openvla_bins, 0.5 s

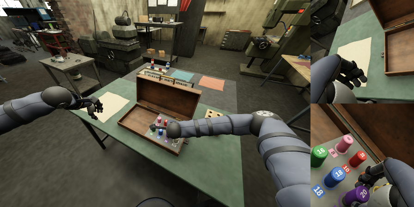R 86 186 663, 0 73 69, 17 -68 72, 22, tips 15 28 124, 24 64 126, 6 64 125, -10 42 56, -22 42 51. L -301 56 545, 0 74 67, 0 67 -74, 34, tips 15 -22 124, 21 -72 125, 4 -71 125, -13 -73 122, -28 -74 109. Base. Head 0 42. Camera 680, 0 -74 -67

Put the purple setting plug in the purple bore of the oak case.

128 135 134 128 128 128 18 128 128 128 128 128 128 128 128 128 128 128 128 128 128 128 128 128 128 128 128 128 91 128 128 128 128 128 128 128 128 128 128 128 128 128 128 128 128 128 128 128 128
